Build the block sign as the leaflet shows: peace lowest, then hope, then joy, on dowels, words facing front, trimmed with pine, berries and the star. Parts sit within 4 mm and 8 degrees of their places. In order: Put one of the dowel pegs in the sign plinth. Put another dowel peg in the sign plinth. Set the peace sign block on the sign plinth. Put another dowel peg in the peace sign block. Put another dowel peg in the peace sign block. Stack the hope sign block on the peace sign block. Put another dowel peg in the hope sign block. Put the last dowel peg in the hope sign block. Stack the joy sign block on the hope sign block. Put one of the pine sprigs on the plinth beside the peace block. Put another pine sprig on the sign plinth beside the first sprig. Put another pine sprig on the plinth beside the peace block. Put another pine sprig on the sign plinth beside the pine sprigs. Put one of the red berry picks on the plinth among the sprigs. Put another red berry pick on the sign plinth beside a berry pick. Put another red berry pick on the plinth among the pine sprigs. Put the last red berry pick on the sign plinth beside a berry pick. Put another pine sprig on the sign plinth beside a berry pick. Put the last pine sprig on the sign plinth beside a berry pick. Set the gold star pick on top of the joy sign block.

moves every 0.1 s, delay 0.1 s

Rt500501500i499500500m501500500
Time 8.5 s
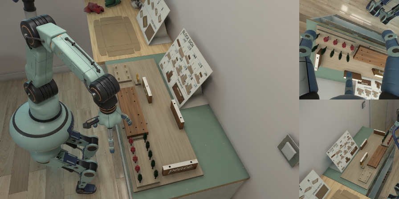C549 R469698378501600500490500599142t500418647i571541647m429541647e404620434

R500501505t500512500i490494500m510494500
R499502513500501500500
R499504527500503500500t500511499i491495499m509495499
R499507541500504500500t500507499i491495499m509495499
R498509552500505500500t500506500i490495500m510495500
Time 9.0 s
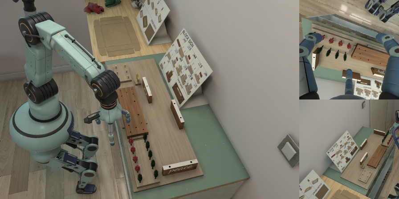C549 R468699387501600500493500600122t500431647i560534647m440534647e401619437

R497510559500506500500t500505500i490494500m510494500
R497511562500506500500t500506500i489494500m511494500
R498511562501506500500t500507500i490494500m510494500
R498511563501506500500t500508500i490494500m510494500
R498511563501506500500t500508500i490494500m510494500
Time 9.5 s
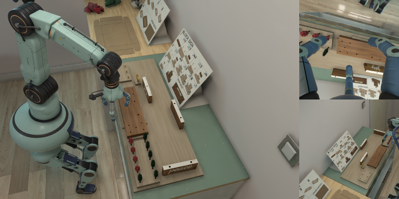C549 R467705415501600499502501600095t500440646i546527647m454527647e390616447

R497511563501506500500t500508500i490494500m510494500
R497511563501507500500t500509500i490494500m510494500
R498511563501507500500t500510500i490494500m510494500
R499511564502506500500t500512500i489494500m510494500
R498512563502506500500t500512500i489494500m511494500
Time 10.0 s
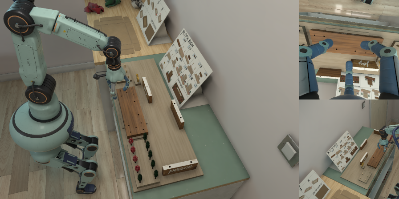C549 R465711453501600498516502599061t500455647i530517647m470517647e385615448

R498512563501506500500t500512500i489494500m511494500
R498511563501506500500t500512500i491495500m509495500
R498511564501506500500t500512500i495497500m505497500
R499512563502506500500t500512500i497498500m503498500
R499512564502506500500t500503499i495497498m505497498
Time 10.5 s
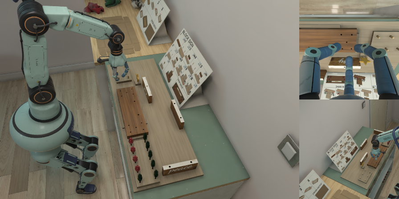C549 R463717487501600498527502596029t500473647i518510647m482511647e393616450

R499512563501506500500t500510495i484490491m517490491
R498511562501506500500t500504499i495497498m505497498
R498510557502506500500t500513496i488493493m512493493
R499509549502505500500t500517493i484491489m516491489
R500507536501504500500t500498501i504503502m496502502
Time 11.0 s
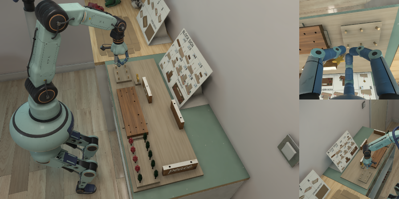C549 R462723519500600499537501593003t500486643i507503641m494503641e406622463

R500505525t500492505i511508506m489508506
R500503514501501500500m489508506
hold
hold
hold
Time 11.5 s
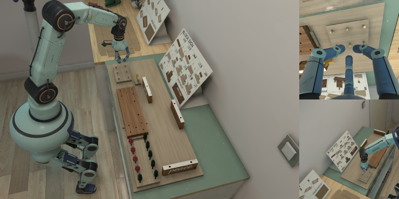C549 R462725529500600500540500592021t500481647i516509646m484509647e409625470

hold
hold
B500497502
B501491505
R500500499 B502484508
B502479511
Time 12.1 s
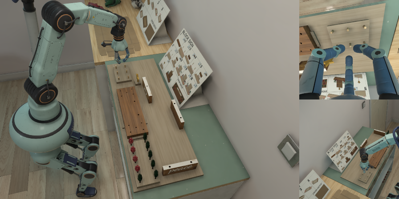C549 R461725527500600500539500592022t500481647i517510647m483509647e410625469

B503474513
B503470515
B503468517
B504466518
B504464519
